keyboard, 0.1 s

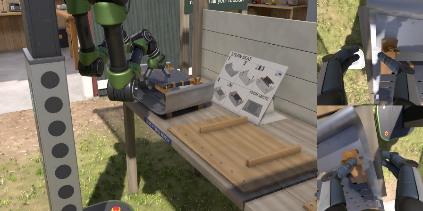R -20 471 1513, -3 100 -2, -96 -3 -29, 56, tips 0 -40 145, 12 33 146, -12 33 147. L -190 470 1880, -3 100 -2, 96 3 29, 42, tips 0 26 143, 12 -33 146, -12 -32 146. Base. Camera 1401, -1 36 93, 100 2 0

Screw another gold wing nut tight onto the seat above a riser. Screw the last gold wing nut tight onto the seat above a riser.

R> a1 r11 w1 z9 thumb 0 1 0 L> a1 r11 z4 thumb 0 5 0 B 0 0 -0.1
